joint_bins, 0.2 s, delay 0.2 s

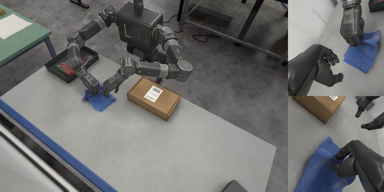R joints 80 18 -65 74 92 -76 -40, 539 15 904, 0 0 -100, 1 100 0, 0, tips 15 43 122, 18 59 126, 4 58 125, -13 53 121, -28 54 110. L joints 97 49 -78 100 87 -67 12, 539 161 992, -1 0 -100, -76 65 0, 30, tips 15 -24 124, 21 -69 125, 4 -70 126, -12 -70 121, -27 -72 109. Torso joints 232. Base. Camera 1019 671 1883, -51 -31 -80, -55 83 3

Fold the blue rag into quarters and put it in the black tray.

135 129 127 128 133 126 131 0 128 128 128 128 128 128 128 128 128 128 128 128 128 128 128 128 128 128 128 128 128 128 80 128 128 128 128 128 128 128 128 128 128 128 128 128 128 128 128 128 128 128
